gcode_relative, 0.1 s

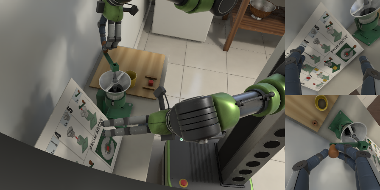R 559 18 268, 16 22 -96, -55 83 10, 15, tips 0 -16 144, 12 15 146, -12 17 146. L 463 298 228, 79 -19 -58, -58 -53 -62, 126, tips 0 75 145, 12 -74 147, -12 -74 147. Base. Camera 444 651 782, -2 -64 -77, -100 -6 7

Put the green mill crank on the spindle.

T1 G91 G1 X-1.1 Y0.6 Z-1.8 A0.7 B0.6 C-0.5 S0.7
